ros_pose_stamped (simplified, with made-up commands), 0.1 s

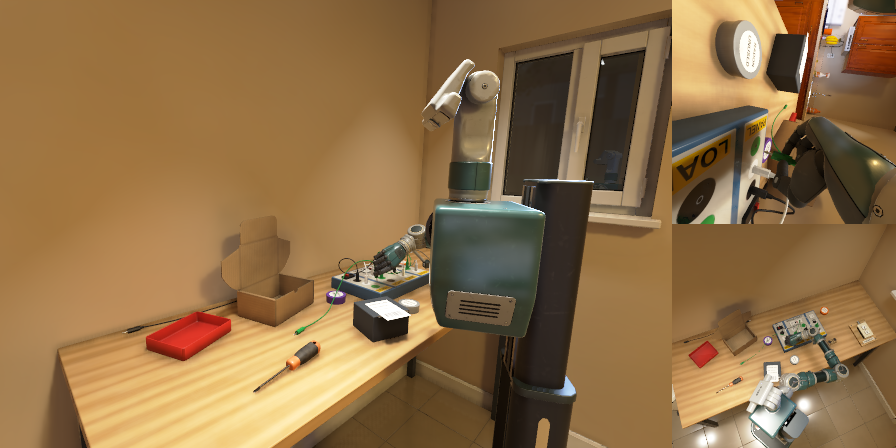R 295 -463 92, 81 3 -58, -3 100 1, 2, tips 18 35 106, 19 57 108, 7 46 62, -10 43 56, -22 42 50. Base. Camera 124 665 453, 26 -95 -16, -96 -27 2
pose: {position: {x: 0.2952, y: -0.4633, z: 0.0917}, orientation: {x: -0.010, y: 0.889, z: 0.010, w: 0.459}}
gripper: {position: 0.0016}
thumb: {thumb_x: 0.0182, thumb_y: 0.0346, thumb_z: 0.1057}
index: {index_x: 0.0185, index_y: 0.0567, index_z: 0.1075}
middle: {middle_x: 0.0066, middle_y: 0.0456, middle_z: 0.0620}
ring: {ring_x: -0.0100, ring_y: 0.0433, ring_z: 0.0556}
little: {little_x: -0.0222, little_y: 0.0424, little_z: 0.0502}
base: {forward: 0.0000, left: 0.0000, turn_left: 0.000}

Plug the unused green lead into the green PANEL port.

pose: {position: {x: 0.2957, y: -0.4589, z: 0.0863}, orientation: {x: -0.004, y: 0.861, z: 0.022, w: 0.508}}
gripper: {position: 0.0000}
thumb: {thumb_x: 0.0191, thumb_y: 0.0420, thumb_z: 0.1018}
index: {index_x: 0.0196, index_y: 0.0488, index_z: 0.1028}
middle: {middle_x: 0.0066, middle_y: 0.0452, middle_z: 0.0624}
ring: {ring_x: -0.0102, ring_y: 0.0434, ring_z: 0.0556}
little: {little_x: -0.0216, little_y: 0.0420, little_z: 0.0506}
